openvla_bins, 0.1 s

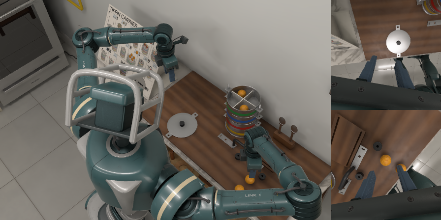R 316 216 1401, 10 62 78, -5 79 -61, 48. L 17 -142 1519, 11 62 78, 37 70 -61, 41. Base. Camera 1378, -10 -61 -78

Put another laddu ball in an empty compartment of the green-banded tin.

129 133 134 128 128 128 111 128 128 128 128 128 128 95 128 128 128
